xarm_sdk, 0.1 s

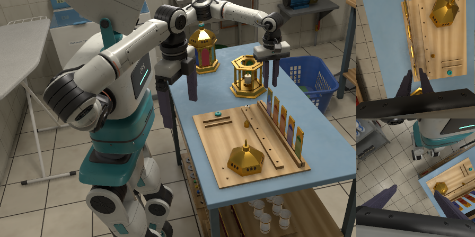R 320 -220 402, 0 0 -100, 32 95 0, 128. L 569 290 182, 0 -1 -100, -93 -36 0, 24. Base. Camera 534 -1049 982, -21 79 -58, 98 19 -10
right.set_servo_cartesian([320.0, -219.9, 402.3, 180.0, -0.2, 161.1])
right.set_gripper_position(850)
left.set_servo_cartesian([568.7, 290.2, 181.7, 179.9, -0.3, -68.8])
left.set_gripper_position(158)
base.move(0.0, 0.0, 0.0)

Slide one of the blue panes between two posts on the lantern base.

right.set_servo_cartesian([320.1, -219.8, 402.3, 180.0, -0.2, 161.1])
left.set_servo_cartesian([568.6, 291.3, 167.0, 180.0, 0.2, -69.3])
